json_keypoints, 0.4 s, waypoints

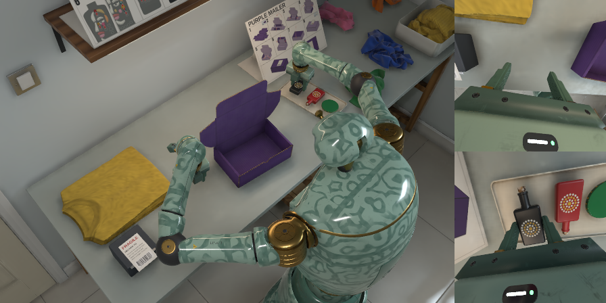R 604 -494 48, 2 -14 -99, -99 -15 0, 47. L 493 234 173, 9 -1 -100, -19 -98 0, 75. Base. Camera -155 717 1422, 42 -43 -80, -71 -71 0
{"right": {"points": [601.4, -477.1, 167.3, 636.9, -488.5, 48.4, 570.6, -498.9, 48.5]}, "left": {"points": [482.6, 235.4, 292.9, 484.3, 186.9, 173.3, 502.1, 280.5, 173.5]}, "base": [0.0, 0.0, 0.000]}

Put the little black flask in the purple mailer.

{"right": {"points": [571.8, -454.2, 247.2, 602.8, -463.8, 128.2, 547.0, -476.4, 128.4]}, "left": {"points": [482.3, 235.6, 293.1, 484.0, 187.0, 173.5, 501.8, 280.7, 173.7]}, "base": [0.1, 0.0, 0.000]}
